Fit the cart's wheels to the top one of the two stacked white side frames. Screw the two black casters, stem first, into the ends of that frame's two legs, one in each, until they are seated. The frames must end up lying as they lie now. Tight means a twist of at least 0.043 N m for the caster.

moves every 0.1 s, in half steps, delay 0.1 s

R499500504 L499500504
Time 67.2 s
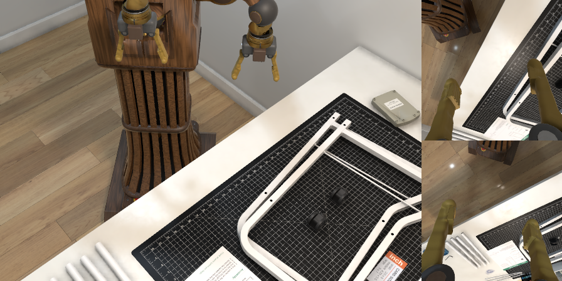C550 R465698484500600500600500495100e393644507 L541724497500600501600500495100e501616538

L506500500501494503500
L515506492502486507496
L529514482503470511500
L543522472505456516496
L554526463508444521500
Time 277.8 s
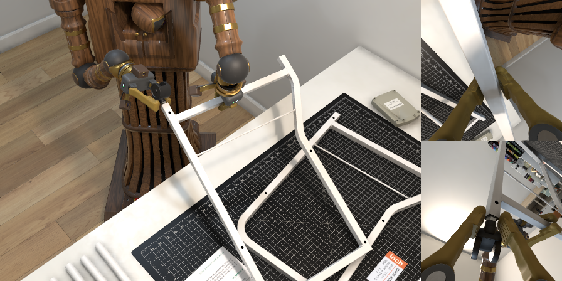C550 R479718463563499422574531560020e408767552 L517728475491591540452461578010e508629515

hold
R501500504481484532500
R499500504462466565500
R496498501448456588500
R494498498447454592500
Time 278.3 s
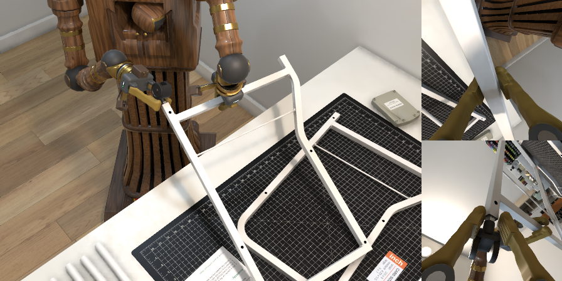C550 R479718463569503428562549561020e398765543 L517728476491591540452461579010e508629515

R498496499446452594500
R498496499448454588488
R498496499463468562500
hold
hold
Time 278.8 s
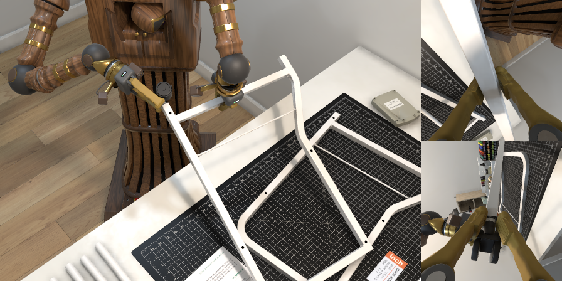C550 R478717462580529447496590543014e372736514 L517728475491591540452461578010e508629515

hold
hold
R503500505503500497500
R504502506514510477500
R504504508527522454500
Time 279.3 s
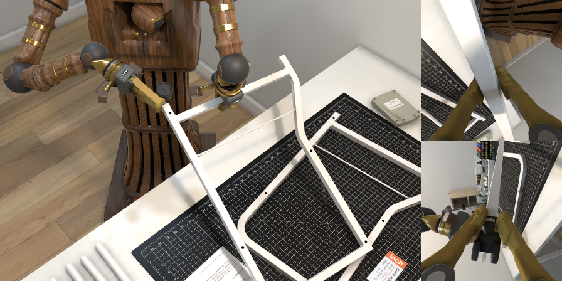C550 R478717462580531448492591541014e371735513 L517728475491591540452461578010e508629515

R504504508539532437500
R506504508543534432500
R508502509541534431500
R508502509541534431500
R508502509541536431500
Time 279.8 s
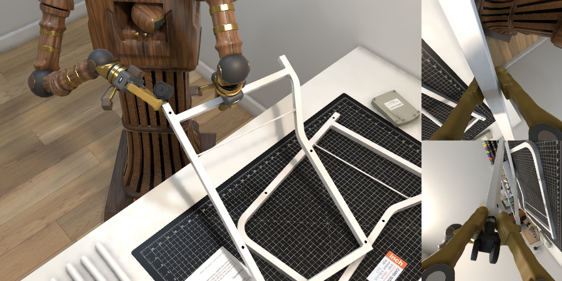C550 R478718462576512436538571559013e383755529 L517728475491591540452461578010e508629515

R506502508541534433510
R504500506527524454507
R503500505514512477500
R499500502504504493500
hold
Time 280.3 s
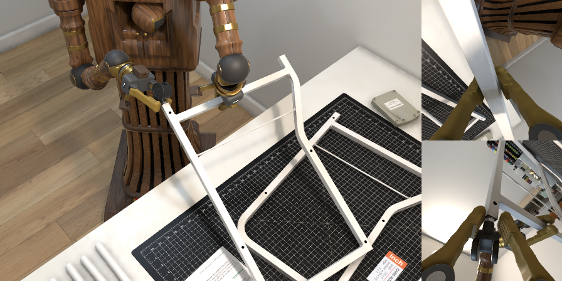C550 R479718463564500423573533560020e406767550 L517728475491591540452461578009e508629515

hold
hold
hold
hold
R497496503481484532500
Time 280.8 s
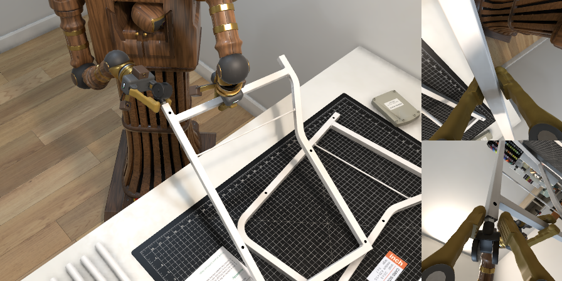C550 R479719463563500423573532560020e407767551 L517728475491591540452461578009e508629515

R495494503461468563500
R490494499447456586500
R492494499446454590500
R496494501445454592500
R498494499449456586490
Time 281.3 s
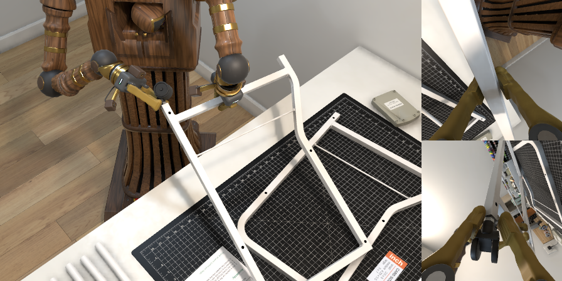C550 R478718462578515439529577556021e378748522 L517728475491591540452461578009e508629515

R498494499465468562490
R499496502483484532490
R502500507495494509493
R502500507
hold
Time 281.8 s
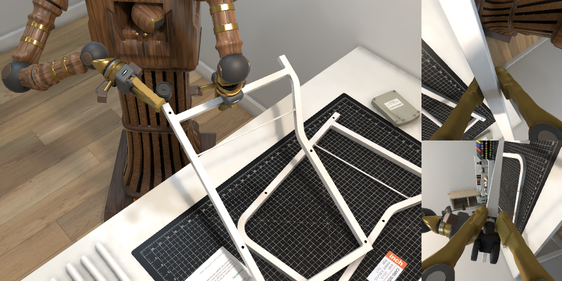C550 R478717462580531448491591541013e370733512 L517728476491591540452461578009e508629515

hold
hold
R503500505503502497500
R503500505514512477500
R504502508527522454500e536578550
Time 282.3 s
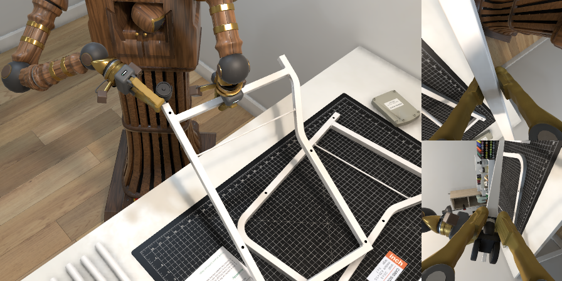C550 R478717462580530448492591541013e370734513 L517728476491591540452461578009e508629515

R503504509537530438500
R505502510541534431500
R506502508541534431500
R506500508541534431500
R506500508541534431500
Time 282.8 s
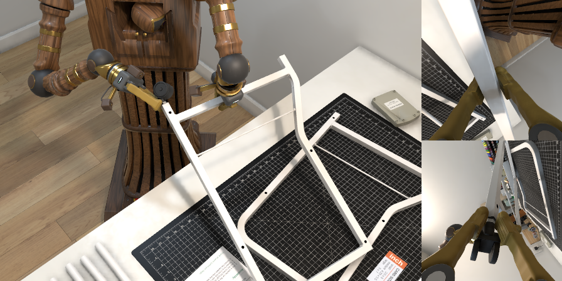C550 R478718462576512436539571559012e383755529 L517728476491591540452461578009e508629515

R506500508541534433510
R504500506527524454508
R503500505514512477500
hold
hold
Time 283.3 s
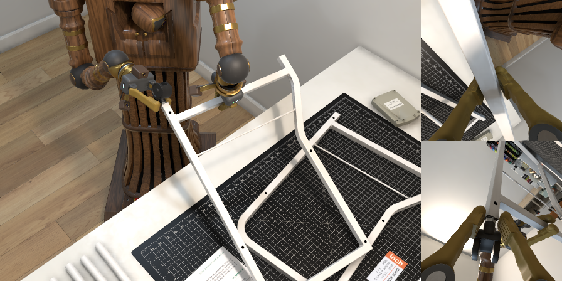C550 R479718463564500423573532560020e406767550 L517728476491591540452461578009e508629515

R501498504
hold
hold
hold
hold
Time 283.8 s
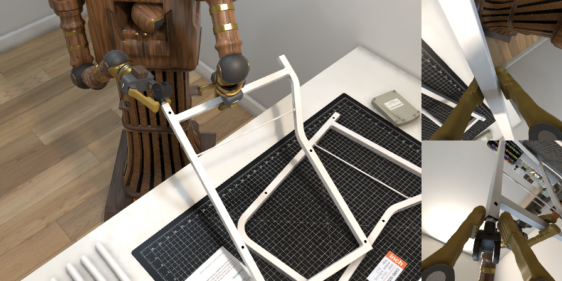C550 R479718463564500423573531560020e406767551 L517728475491591540452461578009e508629515

R501498504486488523500
R499496504470476547500
R497496501460468565500
R496496499460468565487
R498498499473478546500
